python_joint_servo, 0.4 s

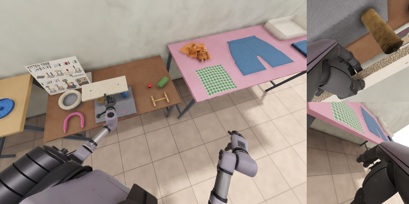R joints -8 20 112 5 -58 5, 469 -391 918, 16 -19 -97, 99 4 15, 96, tips 15 -12 123, 26 105 124, 5 106 125, -16 106 122, -40 102 103. L joints -23 20 88 -66 -45 -70, 359 536 909, 59 75 30, -23 -20 95, 11, tips 15 -43 123, 22 -67 125, 5 -69 123, -12 -43 55, -28 -40 51. Torso joints 540. Base. Head 28 67. Camera 212 27 1629, 35 19 -92, 47 -88 0
right.servo_j([-0.138, 0.350, 1.952, 0.088, -1.012, 0.088])
right.gripper.move(0.096)
right.move_thumb(0.015, -0.012, 0.123)
right.move_index(0.026, 0.105, 0.124)
right.move_middle(0.005, 0.106, 0.125)
right.move_ring(-0.016, 0.106, 0.122)
right.move_little(-0.040, 0.102, 0.103)
left.servo_j([-0.410, 0.354, 1.533, -1.158, -0.789, -1.221])
left.gripper.move(0.011)
left.move_thumb(0.015, -0.043, 0.123)
left.move_index(0.022, -0.067, 0.125)
left.move_middle(0.005, -0.069, 0.123)
left.move_ring(-0.012, -0.043, 0.055)
left.move_little(-0.028, -0.040, 0.051)
torso.move(0.540)
base.move(0.000, 0.000, 0.000)
head.move(0.490, 1.163)

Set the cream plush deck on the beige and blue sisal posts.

right.servo_j([-0.137, 0.348, 1.951, 0.088, -1.012, 0.087])
left.servo_j([-0.401, 0.357, 1.496, -1.207, -0.771, -1.163])
left.gripper.move(0.001)
left.move_thumb(0.021, -0.072, 0.106)
left.move_index(0.021, -0.049, 0.119)
left.move_middle(0.005, -0.059, 0.120)
left.move_ring(-0.012, -0.043, 0.056)
left.move_little(-0.027, -0.039, 0.052)
